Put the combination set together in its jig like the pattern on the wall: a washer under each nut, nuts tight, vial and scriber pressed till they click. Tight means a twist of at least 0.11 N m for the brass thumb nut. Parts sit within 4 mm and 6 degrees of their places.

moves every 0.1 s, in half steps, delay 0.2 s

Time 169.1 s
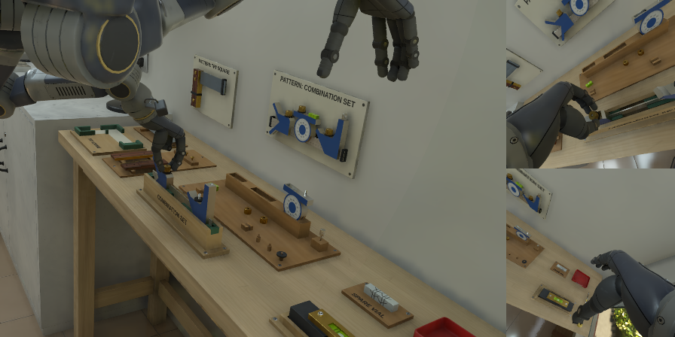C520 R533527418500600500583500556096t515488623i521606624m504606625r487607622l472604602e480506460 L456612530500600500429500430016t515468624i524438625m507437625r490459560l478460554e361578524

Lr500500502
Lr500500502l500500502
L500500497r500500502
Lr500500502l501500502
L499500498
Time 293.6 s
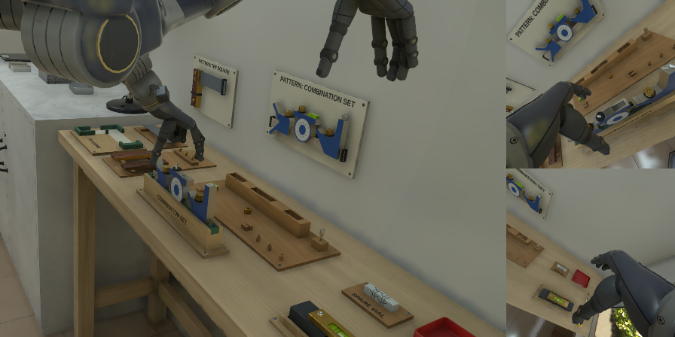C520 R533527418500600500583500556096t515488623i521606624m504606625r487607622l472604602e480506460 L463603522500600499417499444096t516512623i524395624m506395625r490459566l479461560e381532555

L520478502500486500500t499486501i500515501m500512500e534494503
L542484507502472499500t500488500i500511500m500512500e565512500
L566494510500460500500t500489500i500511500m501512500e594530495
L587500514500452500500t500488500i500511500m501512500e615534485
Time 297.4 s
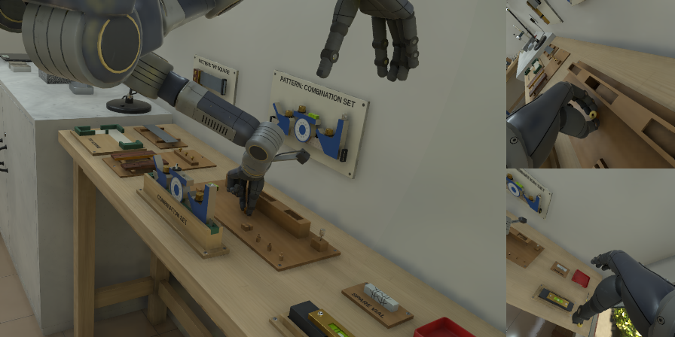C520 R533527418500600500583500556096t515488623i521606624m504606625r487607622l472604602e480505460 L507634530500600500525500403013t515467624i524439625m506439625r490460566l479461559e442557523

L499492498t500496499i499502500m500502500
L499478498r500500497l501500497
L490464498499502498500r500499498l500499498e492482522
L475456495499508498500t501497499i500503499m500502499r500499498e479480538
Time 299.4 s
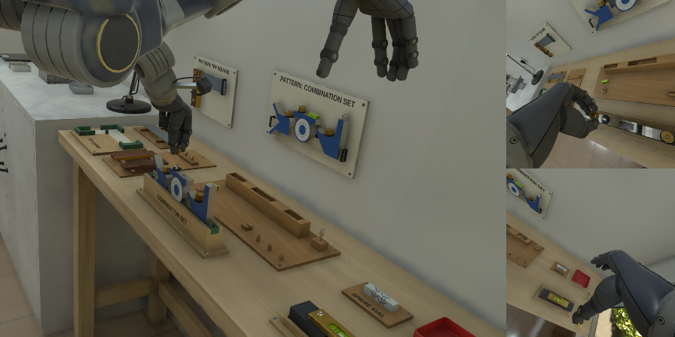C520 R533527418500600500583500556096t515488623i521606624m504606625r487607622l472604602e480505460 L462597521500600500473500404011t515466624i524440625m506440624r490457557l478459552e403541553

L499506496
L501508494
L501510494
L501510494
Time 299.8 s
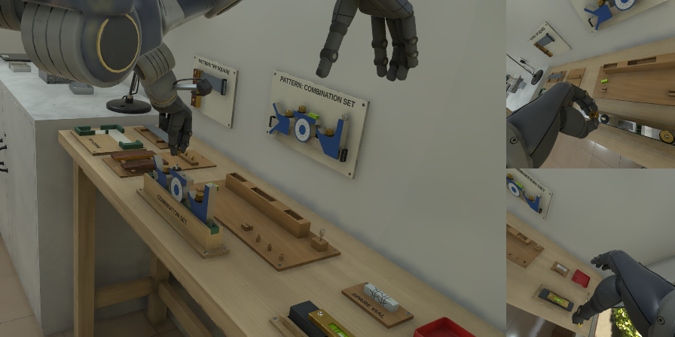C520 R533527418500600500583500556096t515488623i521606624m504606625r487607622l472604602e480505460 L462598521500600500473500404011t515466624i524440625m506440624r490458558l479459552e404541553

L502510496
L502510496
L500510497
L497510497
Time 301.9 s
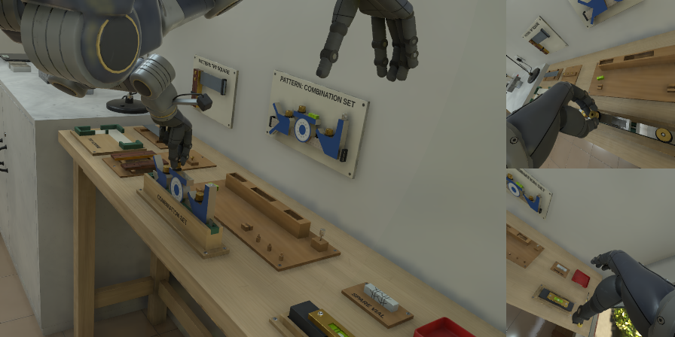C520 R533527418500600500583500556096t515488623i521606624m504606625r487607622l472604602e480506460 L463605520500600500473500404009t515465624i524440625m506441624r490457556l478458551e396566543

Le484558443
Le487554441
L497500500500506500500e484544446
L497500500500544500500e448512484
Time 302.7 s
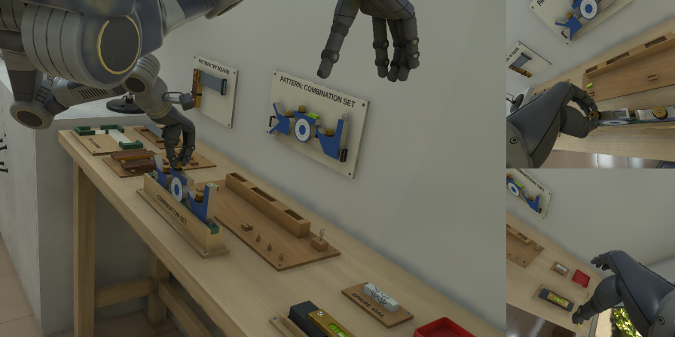C520 R533527418500600500583500556096t515488623i521606624m504606625r487607622l472604602e480506460 L463605520499600500436499423009t515465624i523440625m506441624r490457556l478458551e381583528

L496502498499606498500
L496500498497598500500t499491497i499506498m500503499
L499500498497590500500
L500500500499586498500
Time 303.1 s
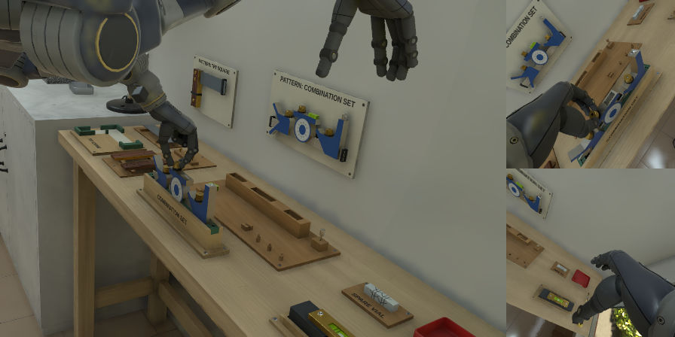C520 R532527418500600500583500556096t515488623i521606624m504606625r487607622l472604602e480505460 L463605520499600500400499492009t516465624i524440625m506441624r490457556l478458551e363564539

L501500502499586498500
L500500500500588500500
L500500500500594500500
L500500497498602501500
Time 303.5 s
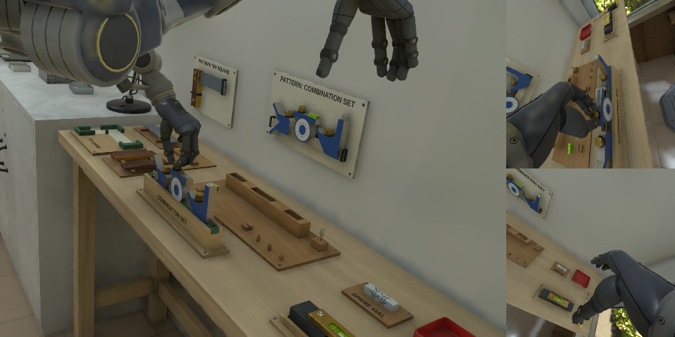C520 R533527418500600500583500556096t515488623i521606624m504606625r487607622l472604602e480505460 L463605521500600500415500553009t515465624i524440625m506441624r490457556l478458551e365548548

L500500497498608501500
L500500497498610501500e612484516
L500500497500608500500
L500500497501608502500e615474501
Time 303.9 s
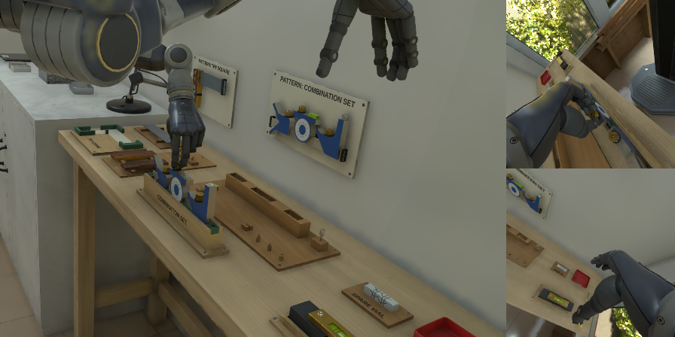C520 R533527418500600500583500556096t515488623i521606624m504606625r487607622l472604602e480505460 L463605521501600500476500597009t515465624i524440625m506441624r490457556l478458551e381549552

L499500496501608502500t499492498
L500500497501608502500e605470486
L500500497501608502500e597458482
L500500497501602502500e590442480
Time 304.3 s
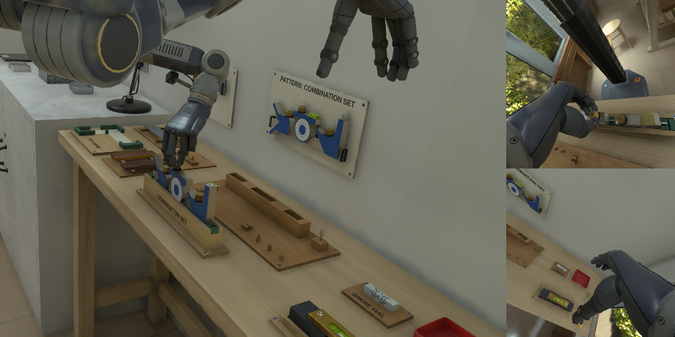C520 R533527418500600500583500556096t515488623i521606624m504606625r487607622l472604602e480505460 L463605521501600499553500585009t515465624i524441625m506441624r490457556l478458551e404544552

L500500497501564502500
L499500496501524502500
L497500497e512494495
hold
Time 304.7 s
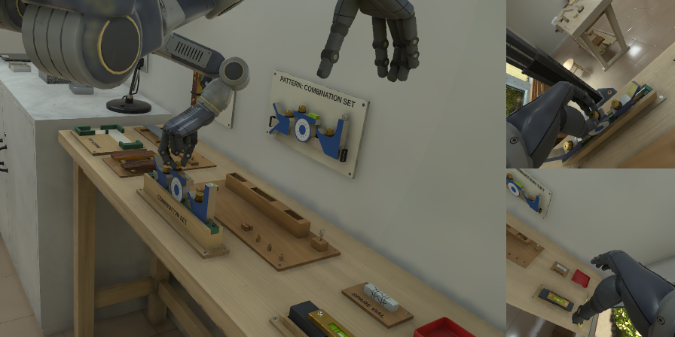C520 R533527418500600500583500556096t515488623i521606624m504606625r487607622l472604602e480506460 L464605521500600499591500542009t514465624i523441625m506441624r490457556l478458551e420535549

hold
L500500497501496502500t500493498i499504499m500502500
L499500498501484502500t500498500i500501500m500501500
L499500498502446499500t500501500i500499500m500499500e466510512
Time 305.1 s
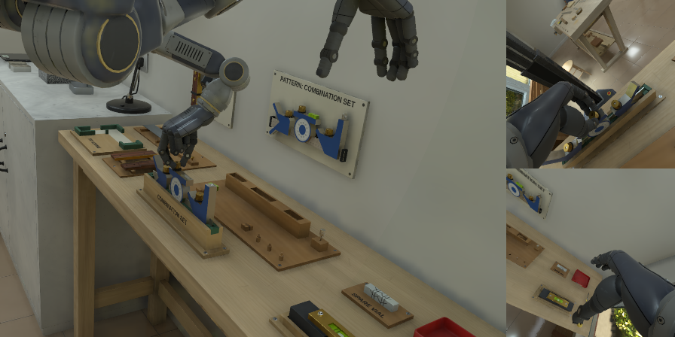C520 R533527418500600500583500556096t515488623i521606624m504606625r487607622l472604602e480505460 L463605521500600499591500541009t514465624i523441625m506441624r490457556l478458551e421534549

L499502498502406499500t500502500i500498500m500498500
L496502498500388500500e415522523
L496498498500384500500i500499500
L497498497500384500500t501500500e392516514
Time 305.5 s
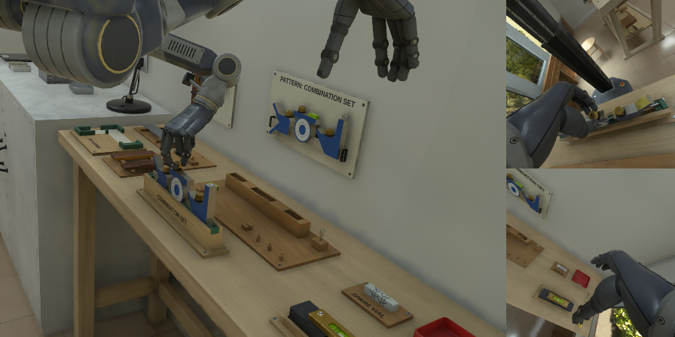C520 R533527418500600500583500556096t515488623i521606624m504606625r487607622l472604602e480505460 L463606521500600500561500579013t513467624i524439625m506439625r490457556l478458551e413536552

L497498497500384500500m500500499
L499498498500384500500e387506498
L500498497499388498500
L497496497499400498500e416486489
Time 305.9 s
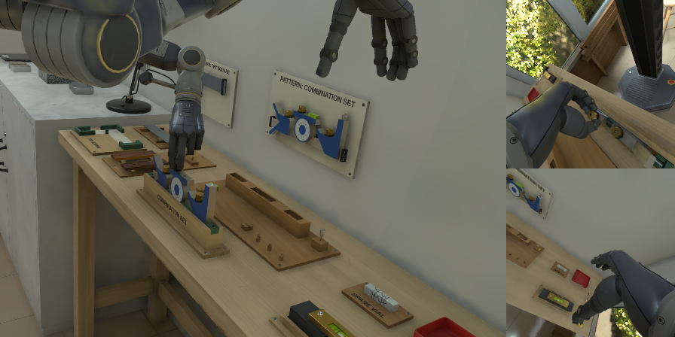C520 R533527418500600500583500556096t515488623i521606624m504606625r487607622l472604602e480505460 L463606521500600501479499598015t514468624i524439625m506438624r490457556l478458551e390540555

L499498496500414500500m500501500
L500498497500422500500e465458498
L499500498500428500500
L498500494500434500500m500502500e475506492
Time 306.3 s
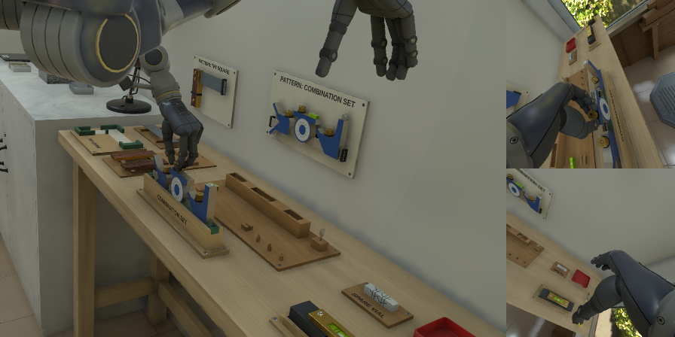C520 R532527418500600500583500556096t515488623i521606624m504606625r487607622l472604602e480505460 L463606521499600500420499560015t514468624i524438625m506438624r490457556l478458551e371537553

L498498494500436500500e467568478
L499498498500430500500e474596469
L499500498500422500500
L502498499502416499500
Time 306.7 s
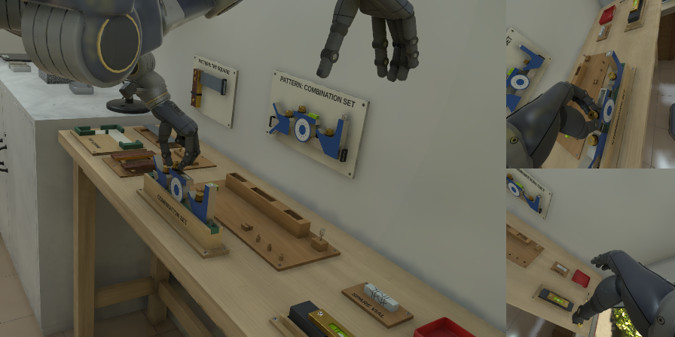C520 R533527418500600500583500556096t515488623i521606624m504606625r487607622l472604602e480505460 L463606520499600499401499514014t514468624i524438625m506439624r490457556l478458551e365538551

L503498500503404500500
L502498499501394502500
L500500497501424502500m500500499
L499500498503468500500
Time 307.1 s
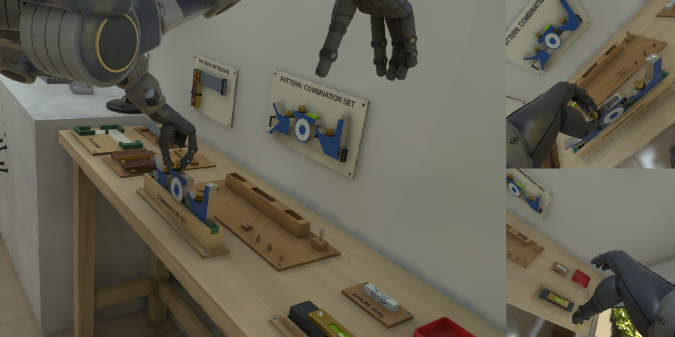C520 R532527418500600500583500556096t515488623i521606624m504606625r487607622l472604602e480505460 L463606520500600499414500449014t514468624i524438625m506439624r490457556l478458551e367562542

Le511500504
Lm500500501
hold
hold
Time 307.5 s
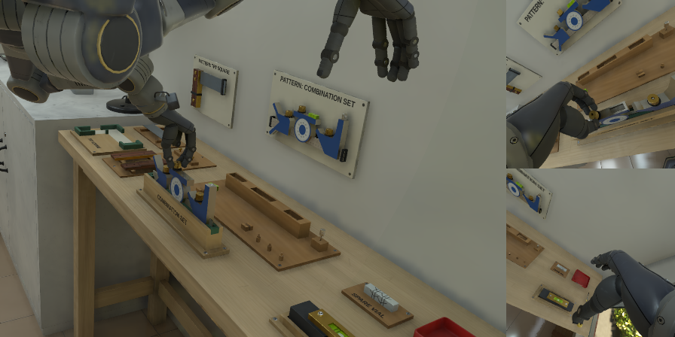C520 R533527418500600500583500556096t515488623i521606624m504606625r487607622l472604602e480506460 L463606521501600500429500430014t514468624i524438625m506439623r490457556l478458551e375571538

hold
L500500497
L500502497
hold
hold
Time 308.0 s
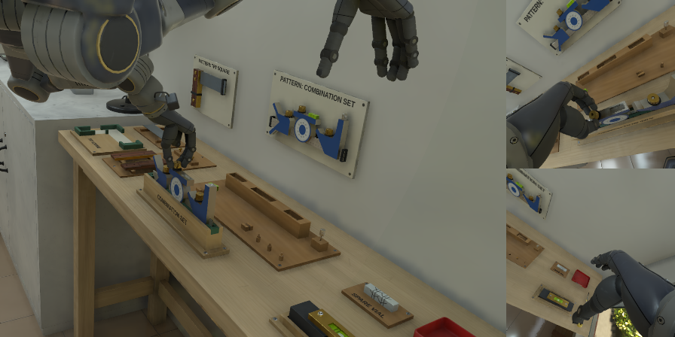C520 R533527418500600500583500556096t515488623i521606624m504606625r487607622l472604602e480506460 L463606521500600500429500430014t514468624i524438625m506439625r490457556l478458551e376571539

hold
Lt501500500m501499501r500503510l501503509
Lt501495499i500502500m501501500l501503508
Lt501491498i499504499m500503499r500501505l501501504
Lt501489497i499505499m500505498r500500497l501499497
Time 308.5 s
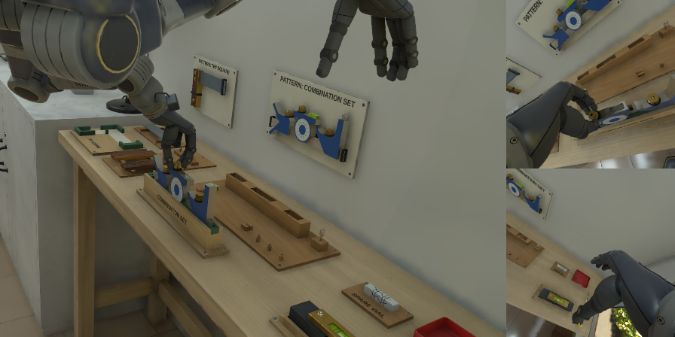C520 R533527418500600500583500556096t515488623i521606624m504606625r487607622l472604602e480506460 L463606520500600500428500430014t514468624i524438625m506439625r490458558l478459553e376571539

L499498498500518500500i499505498r500500497l501499497
L499498498500562500500t502490497i499506498r500500497l501499498
L497500497500596500500r500500497l500500498e431400542
L496500498500598500500l500500498
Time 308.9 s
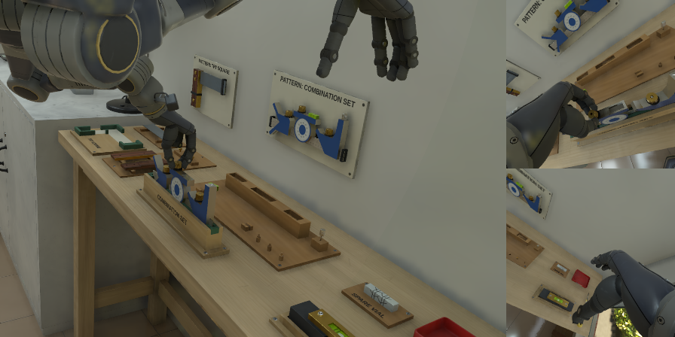C520 R533527418500600500583500556096t515488623i521606624m504606625r487607622l472604602e480506460 L463606520500600500425500434010t515465624i524439625m506440625r490459561l479460555e374570539

L496500498500592500500t500491497r500499497l500500498
L499498498499582498500
L502498499499572498500t499491497r500499498l500499498e521410529
L502498499500568500500
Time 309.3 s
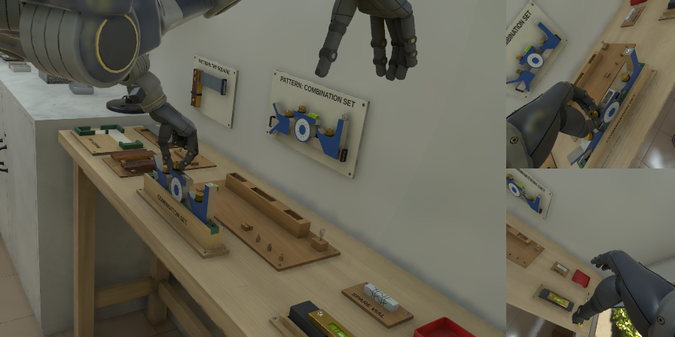C520 R532527418500600500583500556096t515488623i521606624m504606625r487607622l472604602e480506460 L463606520499600500400499497009t516465624i523439625m506441624r490459558l479460553e364547548

L500498500500568500500e524502506
L499498498499576498500t498491497r500499499l500499499
L499498496499586498500
L500498497500596500500
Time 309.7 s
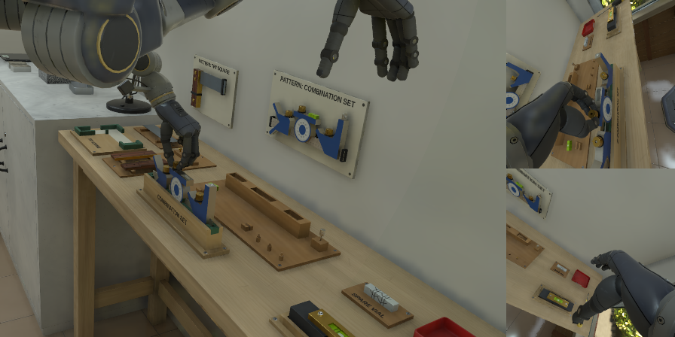C520 R533527418500600500583500556096t515488623i521606624m504606625r487607622l472604602e480505460 L463606521499600501412499548009t516465624i524439625m506441624r490458557l478459551e369535552

L500498497500608500500e595514512
L500498497500616500500
L500496497500616500500e619488503
L499496496500616500500
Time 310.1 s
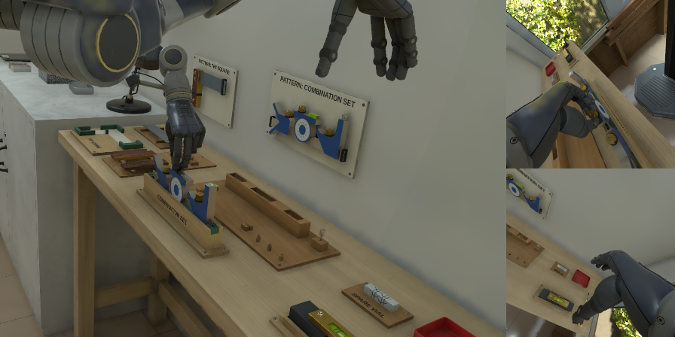C520 R532527418500600500583500556096t515488623i521606624m504606625r487607622l472604602e480506460 L463606521500600500465500594009t515465624i524439625m506441624r490458556l478458550e382542554

L499498496500616500500e615474485
L497498497500616500500
L499498498502616499500e595474473
L499498498503590500500
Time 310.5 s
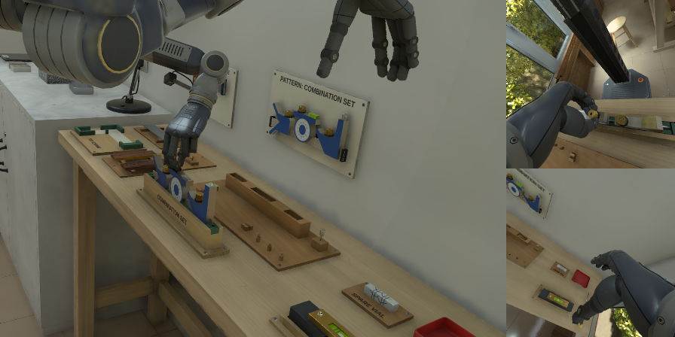C520 R533527418500600500583500556096t515488623i521606624m504606625r487607622l472604602e480505460 L464606521500600499549501587010t515464624i524439625m506441625r490458556l478458550e407539553

L499496498501544502500
hold
hold
hold
